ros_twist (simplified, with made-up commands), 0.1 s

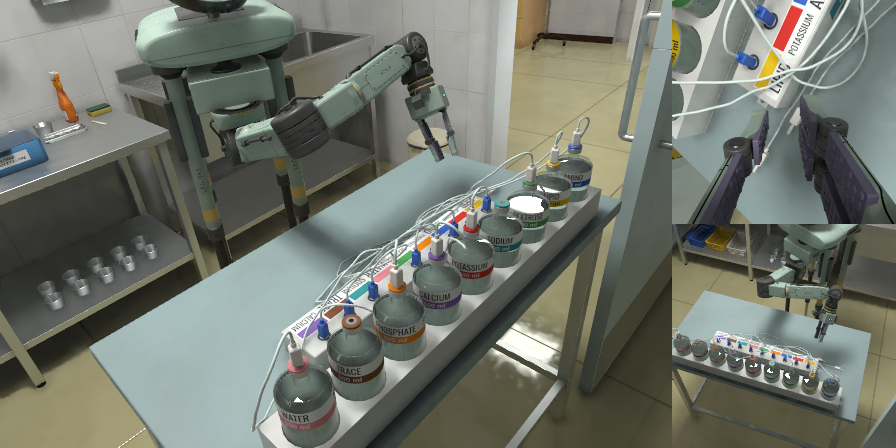R 503 432 161, 48 13 -87, -53 -75 -40, 26. Base. Camera 1464 -99 666, -82 21 -53, 31 94 -12

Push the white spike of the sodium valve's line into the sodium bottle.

twist: {linear: {x: -0.020, y: 0.004, z: -0.094}, angular: {x: 0.18, y: 0.46, z: -0.51}}
gripper: {position: 0.026}
cmd_vel: {linear: {x: 0.000, y: 0.000}, angular: {z: 0.00}}
